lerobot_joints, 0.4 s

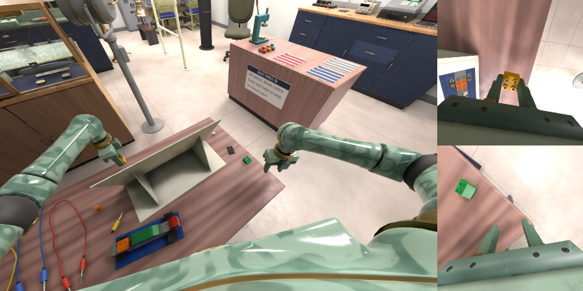R joints 37 61 -57 116 90 -100 88, 363 -306 69, 0 0 -100, -15 -99 0, 49. L joints 55 31 -45 58 85 -108 -21, 559 331 63, -1 0 -100, 94 34 -1, 30. Torso joints 383. Base. Camera 123 -16 613, 60 -14 -79, -23 -97 0
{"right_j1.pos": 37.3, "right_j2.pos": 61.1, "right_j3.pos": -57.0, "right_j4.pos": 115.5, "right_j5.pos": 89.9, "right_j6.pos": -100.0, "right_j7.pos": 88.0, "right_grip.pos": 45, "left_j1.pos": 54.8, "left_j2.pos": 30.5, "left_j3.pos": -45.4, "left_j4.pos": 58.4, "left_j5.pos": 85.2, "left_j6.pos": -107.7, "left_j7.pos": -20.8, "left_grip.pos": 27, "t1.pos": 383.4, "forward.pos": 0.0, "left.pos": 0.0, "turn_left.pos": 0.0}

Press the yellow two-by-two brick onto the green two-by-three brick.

{"right_j1.pos": 37.4, "right_j2.pos": 61.0, "right_j3.pos": -57.0, "right_j4.pos": 115.4, "right_j5.pos": 90.0, "right_j6.pos": -100.1, "right_j7.pos": 87.9, "right_grip.pos": 45, "left_j1.pos": 54.9, "left_j2.pos": 30.4, "left_j3.pos": -45.4, "left_j4.pos": 58.1, "left_j5.pos": 85.1, "left_j6.pos": -107.6, "left_j7.pos": -21.0, "left_grip.pos": 18, "t1.pos": 383.4, "forward.pos": 19.4, "left.pos": -53.6, "turn_left.pos": 11.3}
